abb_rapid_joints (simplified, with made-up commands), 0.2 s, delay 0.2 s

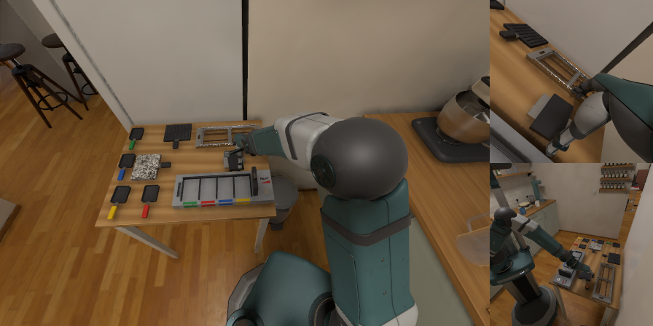R joints -55 32 108 2 15, 381 494 55, -11 12 -99, 74 68 0, 96, tips 15 -13 123, 22 106 124, 4 106 125. Torso joints 639. Base. Head 33 56. Camera 0 212 698, 47 30 -83, 54 -84 0
MoveAbsJ [-54.7,32.4,108.0,1.7,15.1], v10, fine, tool0;
g_MoveTo 96.0;
Set_thumb [14.8,-12.6,122.8];
Set_index [21.7,106.0,124.2];
Set_middle [4.3,106.5,125.1];
Set_torso [638.6];
Set_base [0.0,0.0,0.0];
Set_head [32.9,56.1];

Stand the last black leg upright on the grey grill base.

MoveAbsJ [-54.7,33.6,108.2,0.4,14.9], v30, fine, tool0;
g_MoveTo 95.9;
Set_thumb [14.8,-12.7,123.3];
Set_index [21.6,106.0,124.4];
Set_middle [4.1,106.2,125.9];
